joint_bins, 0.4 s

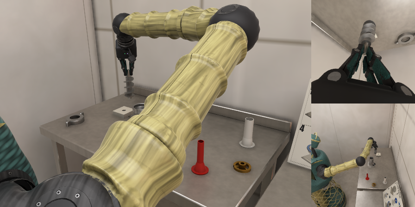R joints 116 29 70 83 -88 -61 43, 958 -75 260, 53 12 -84, -22 97 0, 11. Torso joints 605. Base. Camera -162 -363 545, 92 14 -36, 14 -99 -3

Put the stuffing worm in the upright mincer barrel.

153 149 120 170 117 104 191 0 128 128 128 128
